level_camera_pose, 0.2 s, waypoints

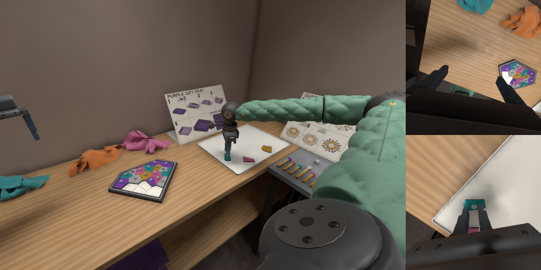R 125 501 729, 0 100 -1, -8 1 100, 20. L -534 257 404, 0 100 0, 67 0 74, 110. Base. Camera 551, 0 49 87, 100 0 0
R531625432500600499492501600020 L366564351500600500567500574110 B500500500

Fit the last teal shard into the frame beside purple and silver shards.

R532627433500600500493500600020
